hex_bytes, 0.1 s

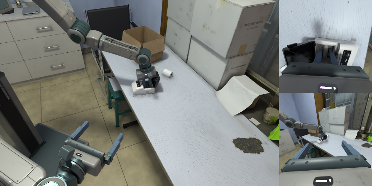R -111 466 347, 39 8 92, 92 -1 -39, 110. L 50 732 889, 11 99 2, -98 11 -16, 22. Camera 762, 0 66 75, 100 0 0

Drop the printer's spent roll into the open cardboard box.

8008008008008008000008017FF80E800800800CCC
